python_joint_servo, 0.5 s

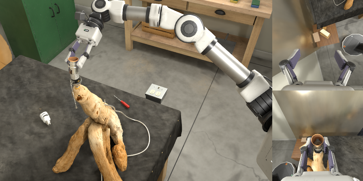R joints 141 40 41 35 -77 -83, 684 -509 702, 63 66 -41, 73 -69 1, 32. L joints 167 4 87 9 -58 110, 584 235 696, 39 -19 -90, -85 -45 -27, 96. Torso joints 845. Camera 710 245 1282, -21 -68 -70, -95 31 -1
right.servo_j([2.454, 0.691, 0.724, 0.614, -1.340, -1.447])
right.gripper.move(0.032)
left.servo_j([2.919, 0.076, 1.513, 0.160, -1.010, 1.922])
left.gripper.move(0.096)
torso.move(0.845)

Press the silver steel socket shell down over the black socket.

right.servo_j([2.403, 0.640, 0.618, 0.513, -1.410, -1.362])
right.gripper.move(0.000)
left.servo_j([2.917, 0.077, 1.512, 0.159, -1.010, 1.922])
